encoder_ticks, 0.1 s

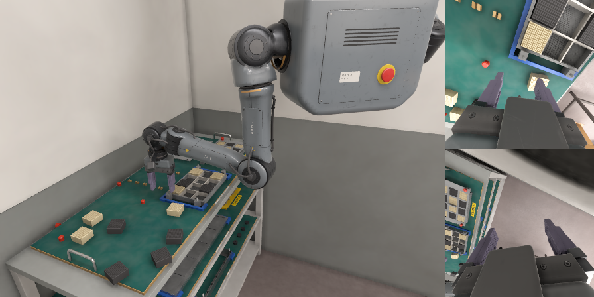R joints 121 22 -123 84 -73 30 149, 560 -173 399, 0 0 -100, 0 -100 0, 94. L joints -8 -7 53 115 10 -105 -88, 216 522 93, 1 0 -100, -41 -91 0, 63. Torso joints 536. Base. Camera -725 455 656, 90 -15 -41, -18 -98 -3
3425,2298,652,3008,1218,2394,3740,94,1956,1970,2650,3357,2167,855,1052,63,536,0,0,2048

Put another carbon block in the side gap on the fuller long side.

3425,2297,652,3008,1218,2394,3740,94,1984,2001,2735,3313,2172,854,1005,63,536,0,0,2048
